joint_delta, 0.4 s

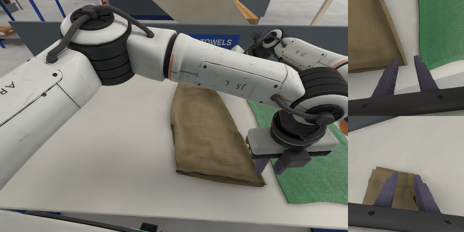R joints 87 15 -93 32 -60 57 10, 736 -93 868, 35 54 -77, 7 -83 -55, 37. L joints 101 -15 -96 84 -82 69 104, 326 -215 867, 2 -23 -97, 10 -97 23, 37. Torso joints 279. Base. Head 9 49. Camera 147 12 1245, 65 10 -75, 15 -99 0

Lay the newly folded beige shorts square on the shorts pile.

R564518460545471581561510 L543571520533560595457510 B500500500
